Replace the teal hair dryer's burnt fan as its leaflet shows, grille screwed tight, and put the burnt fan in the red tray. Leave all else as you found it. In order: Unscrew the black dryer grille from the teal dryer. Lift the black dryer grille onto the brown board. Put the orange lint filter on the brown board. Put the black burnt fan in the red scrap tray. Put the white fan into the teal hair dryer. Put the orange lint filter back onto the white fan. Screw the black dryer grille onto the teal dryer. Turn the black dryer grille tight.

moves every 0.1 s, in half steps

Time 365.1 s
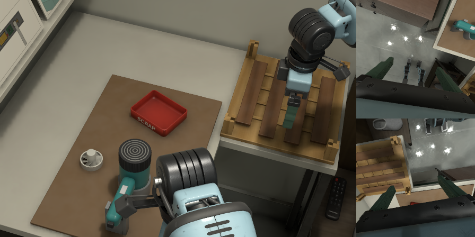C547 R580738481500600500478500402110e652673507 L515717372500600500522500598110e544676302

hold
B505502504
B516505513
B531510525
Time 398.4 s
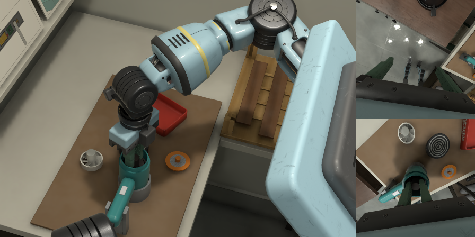C547 R494758456500600500560500580021e560683489 L484718343500600500505500600110e525676278

R500438500
R502436501
R503442511
R505454526
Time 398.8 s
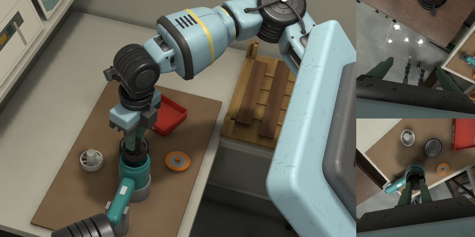C547 R494745458500600500560500580021e563679489 L484717343500600500505500600110e525676278

R510476553
R516498578
R519520593
R518534597501500503500
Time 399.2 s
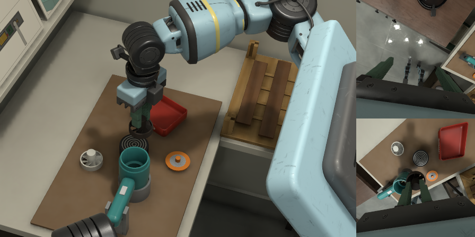C547 R497746475500600500560500580021e570681494 L484717343500600500505500600110e525676278

R518542597
R518546595
R518550595
R518552595
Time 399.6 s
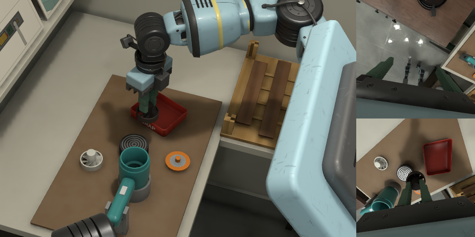C547 R501757496500600500560500580021e577688499 L484717343500600500505500600110e525676278

R517556592
R516554589
R515550579
R511540563
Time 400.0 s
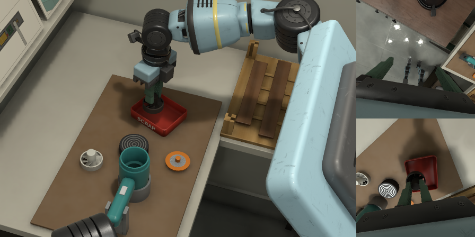C547 R505768515500600500560500580021e578694501 L484717343500600500505500600110e525676278

R506522536
hold
R500500500
hold
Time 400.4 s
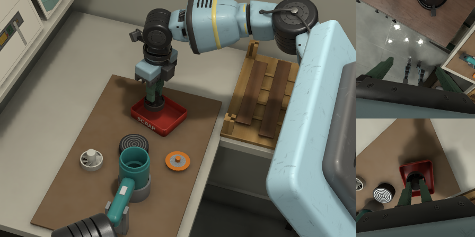C547 R505770518500600500559500580021e577695501 L484717343500600500505500600110e525676278

R501502498
R504518498
R508534495
R507538497
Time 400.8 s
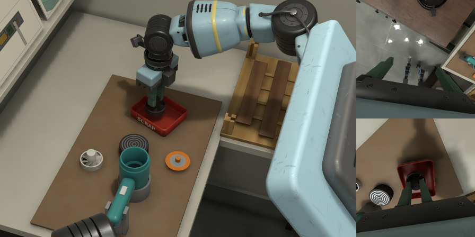C547 R506775517500600500559500580021e578696501 L484717343500600500505500600110e525676278

R503534499
R498526499
R500518500
hold
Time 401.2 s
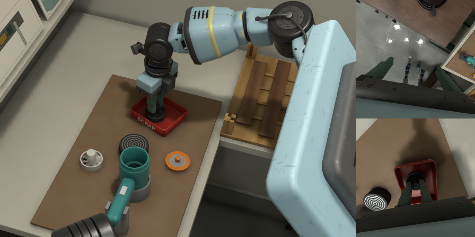C547 R506779517500600500560500580021e576698500 L484717343500600500505500600110e525676278

hold
R500504500
hold
R500500500
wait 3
R500500500500500500511
hold
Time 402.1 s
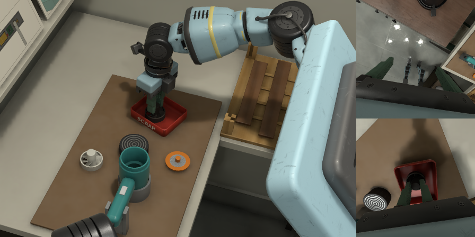C547 R506779517500600500559500580030e576698500 L484717343500600500505500600110e525676278

hold
hold
hold
R500484500
R500466500
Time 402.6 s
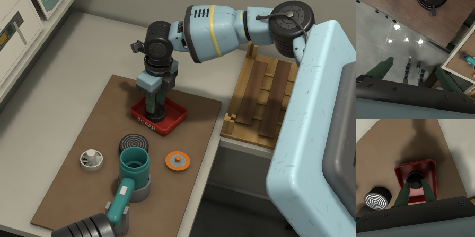C547 R506777517500600500559500580032e577697501 L484717343500600500505500600110e525676278

R492462490
R480470479
R458480458
R440488438
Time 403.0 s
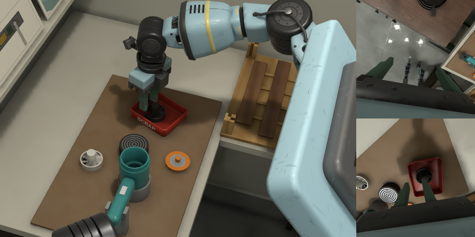C547 R500771510500600500560500580032e574694499 L484717343500600500505500600110e525676278

R428494426
R426500425
R426504425
R428506426
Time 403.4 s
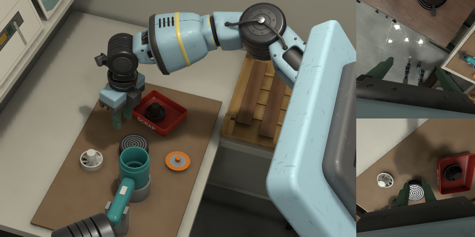C547 R484771494500600500560500580032e559692490 L484717343500600500505500600110e525676278

R428506426
R427508428
R434508435
R447508445
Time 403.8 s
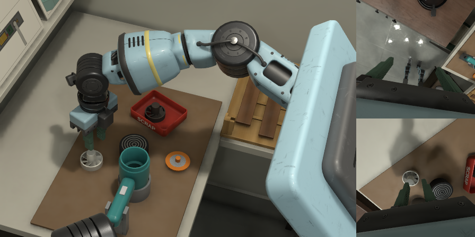C547 R469773479500600500560500580032e544694477 L484718343500600500505500600110e525676278

R467504466
R487502487
hold
hold
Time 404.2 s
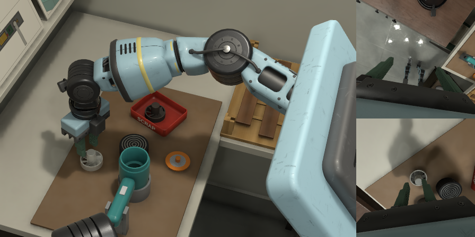C547 R466773476500600500560500580032e540696473 L484717343500600500505500600110e525676278

R507514504498500499500
R512528507
R510534506
R503532502
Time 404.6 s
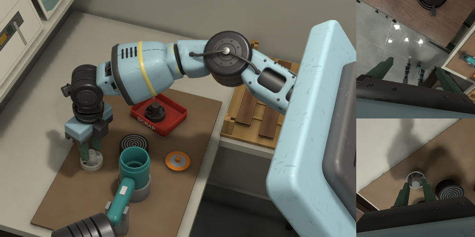C547 R468779477500600500560500580032e541698474 L484717343500600500505500600110e525676278

R500520500
hold
hold
hold
R499500502500502500476
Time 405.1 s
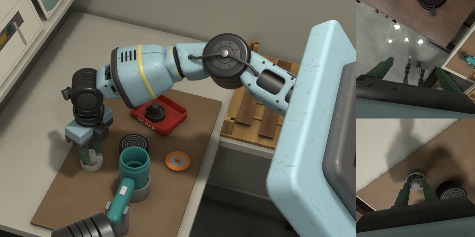C547 R468781477500600500560500580032e540699474 L484717343500600500505500600110e525676278

hold
hold
hold
R501482498
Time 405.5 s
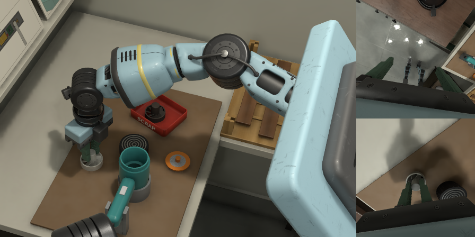C547 R468781477500600500560500580021e540699474 L484717343500600500505500600110e525676278

R503452499
R504424498
R509408494
R517402487500498500500
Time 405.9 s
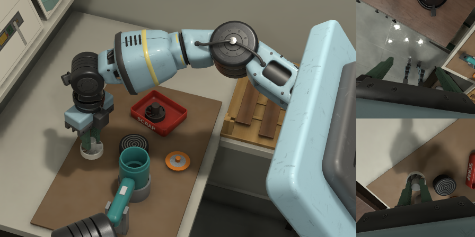C547 R469766476500600500560500580021e543691476 L484717343500600500505500600110e525676278

R526404481
R538414472
R552426461
R564446452
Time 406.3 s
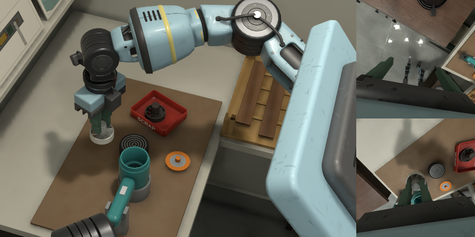C547 R477747470499600500560501580021e552680481 L484718343500600500505500600110e525676278

R571466445
R571486445
R562502451501500498500
R544508466
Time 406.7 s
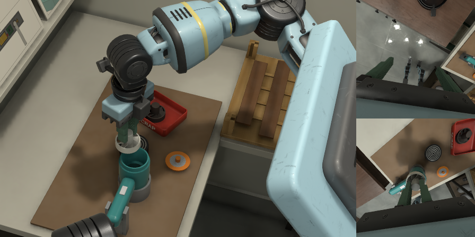C547 R492743458499600500560500580021e562675487 L484717343500600500505500600110e525676278

R519506484
hold
hold
hold
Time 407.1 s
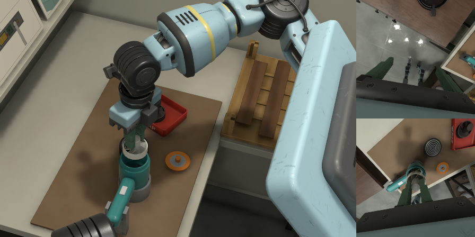C547 R494744456500600500560500580021e563675487 L484718343500600500505500600110e525676278

R497520501
R497538501
R497536501
R498520499
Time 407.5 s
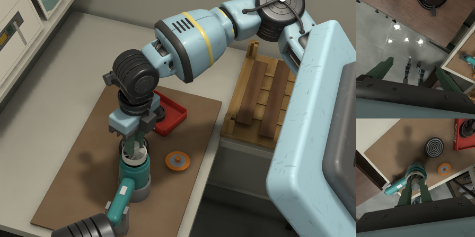C547 R494750457500600500560500580021e562677487 L484718343500600500505500600110e525676278

hold
hold
R500502500
hold
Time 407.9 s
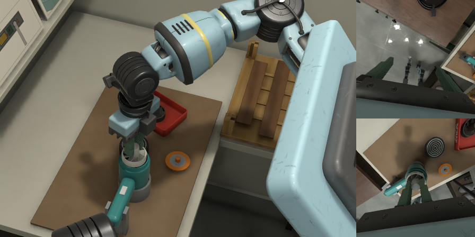C547 R494751456500600500560500580021e562677487 L484717343500600500505500600110e525676278

R500504500
R500518500
R500534500
R500540500
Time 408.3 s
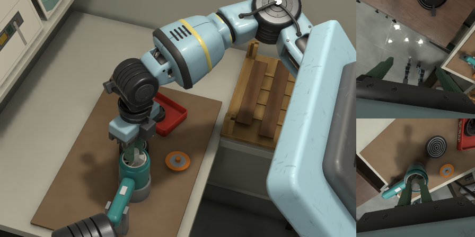C547 R494756457500600500560500580021e561678487 L484717343500600500505500600110e525676278

R500538500
R500532500
R498522499
hold
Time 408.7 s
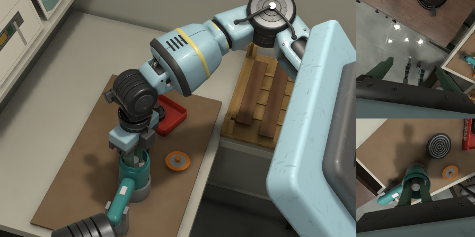C547 R494762457500600500560500580021e559681487 L484717343500600500505500600110e525676278

R500502500
hold
hold
R500500500500502500510
R500500500500502500505
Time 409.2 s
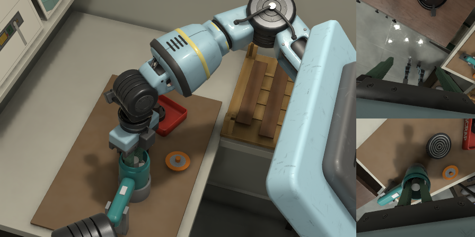C547 R494762457500600500560500580027e559681487 L484717343500600500505500600110e525676278

hold
hold
R500488500
R500466500
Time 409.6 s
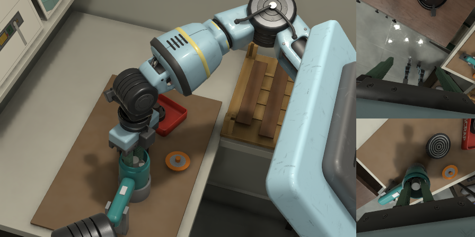C547 R494760457500600500560500580026e559681487 L484718343500600500505500600110e525676278

R503454502500502500500
R508454507500506500500
R520464517498510499500
R540478531500512500500
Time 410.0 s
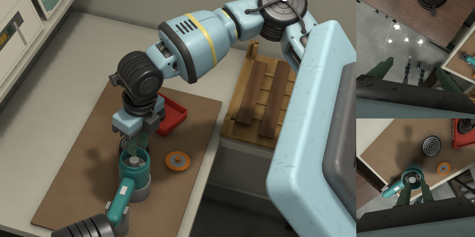C547 R497751459500600500564500576026e564678489 L484718343500600500505500600110e525676278

R557498544500514500500
R568518553500516500500
R569538556500518500500
R565554551501518498500
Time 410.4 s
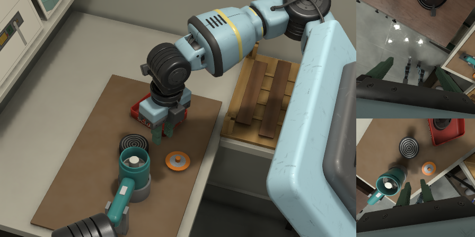C547 R511757471499600500574501568026e579684499 L484717343500600500505500600110e525676278

R557566544501518498500
R545578537500518500500
R531580526500518500500
R517576515501516498500
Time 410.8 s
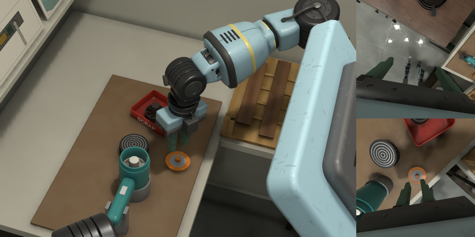C547 R520773478500600500582500557026e588694504 L484717343500600500505500600110e525676278

R508554507500510500500
R502522501500504500500
hold
R500500500
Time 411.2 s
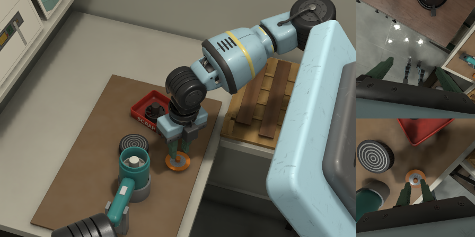C547 R520778478500600500584500555026e587695504 L484717343500600500505500600110e525676278

hold
R500508500
R499522497
R498530496
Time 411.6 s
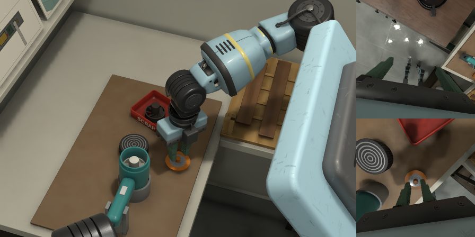C547 R520781478500600500584500555026e587695503 L484717343500600500505500600110e525676278

R498528499
R500518500
hold
hold
hold
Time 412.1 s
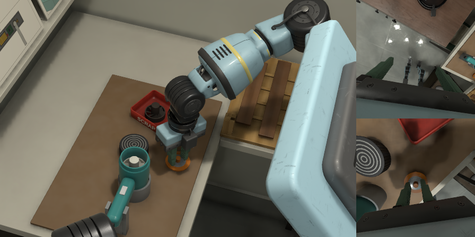C547 R520784478500600500584500555026e585695503 L484717343500600500505500600110e525676278

R500500500500500500474
hold
hold
hold
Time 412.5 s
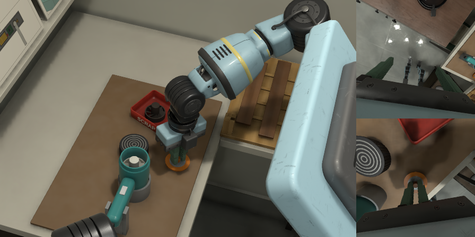C547 R520784478500600500584500555012e585695503 L484717343500600500505500600110e525676278

hold
hold
R498482499500498500500
R498454499500494500500
R495426497500490500500
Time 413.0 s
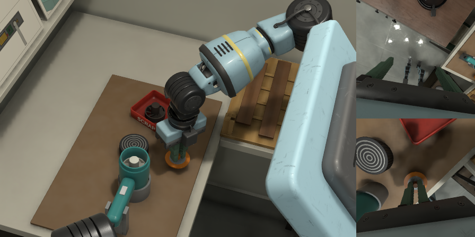C547 R520780478500600500583500556011e586695503 L484718343500600500505500600110e525676278

R491412492500486500500
R482408484500482500500e496478495
R471412475500482500500
R458420465501482498500
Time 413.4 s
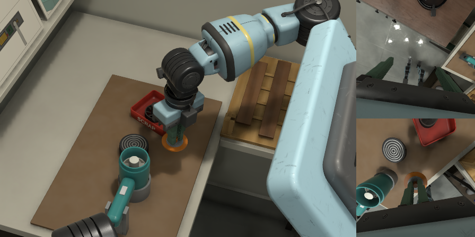C547 R516761474499600500575501566011e586690502 L484717343500600500505500600110e525676278

R446432458501482498500
R438448451500482500500
R431460444499482502500
R433474445499484502500
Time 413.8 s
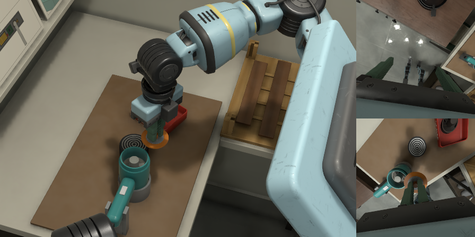C547 R503748464500600500565500576011e572678494 L484718343500600500505500600110e525676278

R440488452500486500500
R459496468500490500500
R480498486
R497500498
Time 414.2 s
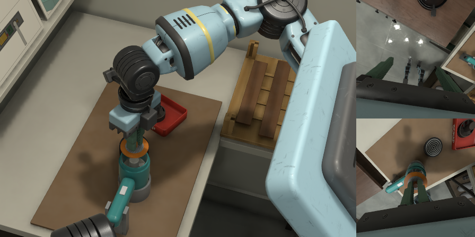C547 R494746456500600500560500580011e562674487 L484718343500600500505500600110e525676278

hold
hold
hold
R500514500
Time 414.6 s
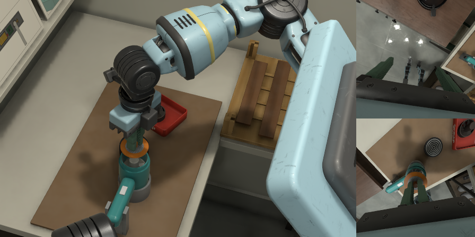C547 R494746456500600500560500580011e563675487 L484717343500600500505500600110e525676278

R500528500
R500532500
R500528500500502500500
R500520500500516500500
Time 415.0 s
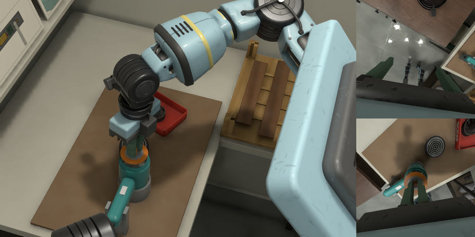C547 R494753456500600500560500580011e561677487 L484718343500600500505500600110e525676278

R500512500500530500500
R500506500498536499500
R500502500498536499500
R500502500500536500500
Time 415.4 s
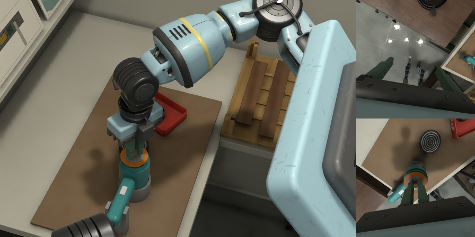C547 R494754456500600500578500563011e561676486 L484717343500600500505500600110e525676278

R500504500500534500500
R500506500500522500500
R498506499
hold
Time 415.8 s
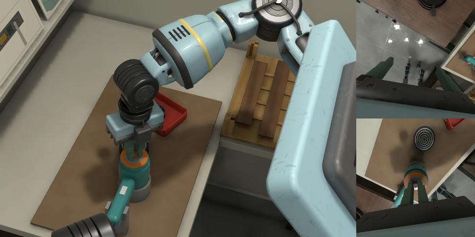C547 R494755456500600500587500549011e561676486 L484717343500600500505500600110e525676278

hold
R500500500500500500540
R500498500500500500540
R500496500500500500540
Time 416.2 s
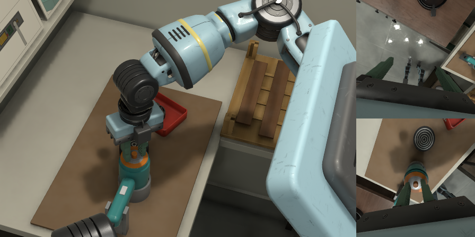C547 R494755456500600500587500549034e560676486 L484718343500600500505500600110e525676278

R500492500500500500540
R500480500500500500540
R500468504500502500531
R500472516500504500500
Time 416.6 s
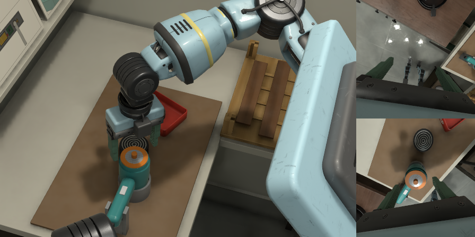C547 R494750457500600500588500548087e562674486 L484717343500600500505500600110e525676278

R500486535500508500500
R499504563500512500500
R501522583500514500500
R501542587500516500500
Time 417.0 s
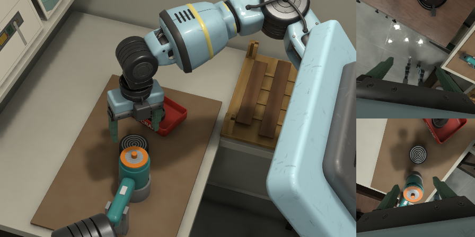C547 R494753471500600500592500539087e565677489 L484717343500600500505500600110e525676278

R500556577500518500500
R499570563500518500500
R499580548500518500500
R499578529502516501500
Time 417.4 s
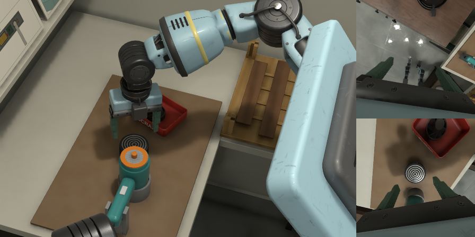C547 R494768484501600500596499527087e565684492 L484717343500600500505500600110e525676278

R499564513501512503500
R500538504
R500512500500502500500
hold
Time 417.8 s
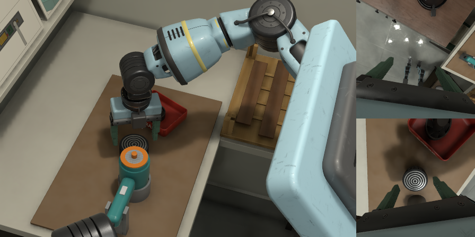C547 R494775485500600500597500523087e563688492 L484717343500600500505500600110e525676278

hold
R498524499
R497548498
R498550499
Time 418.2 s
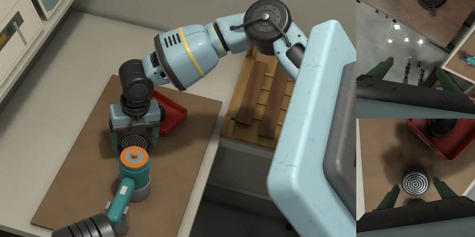C547 R493782485500600500597500523087e561690491 L484718343500600500505500600110e525676278

R498534499
R500516500
R500504500
hold
hold
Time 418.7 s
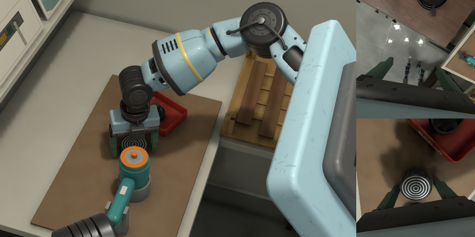C547 R493785485500600500597500523087e560692491 L484717343500600500505500600110e525676278

R500500500500500500470
hold
hold
hold
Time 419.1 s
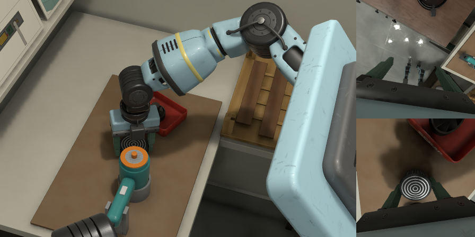C547 R493785484500600500597500523070e560692491 L484717343500600500505500600110e525676278

R500488500500494500500
R502466501500486500500
R500448500500476500500
R501442498500468500500
